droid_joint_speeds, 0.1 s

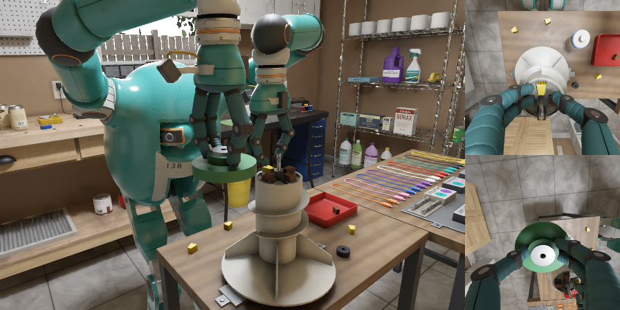R joints 136 49 -92 55 -67 100 35, 624 -167 334, -1 0 -100, -100 0 1, 39, tips 0 -29 144, 12 26 145, -12 29 146. L joints 139 42 -94 81 -62 85 154, 525 11 269, 0 0 -100, 1 100 0, 27, tips 0 23 145, 12 -21 146, -12 -21 146. Torso joints 387. Base. Camera 993 -393 459, -80 53 -29, 56 83 -3

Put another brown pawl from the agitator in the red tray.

[0.00, 0.01, 0.00, 0.01, 0.00, 0.00, 0.00, 0.81, 0.000, 0.000, 0.000, 0.000, 0.000, 0.000, 0.000, 0.000, 0.000, -0.13, 0.05, 0.19, -0.06, -0.17, 0.15, -1.88, 0.79, 0.000, 0.000, 0.000, 0.000, 0.000, 0.000, 0.000, 0.000, 0.000, 0.000, 0.000, 0.000, 0.00]
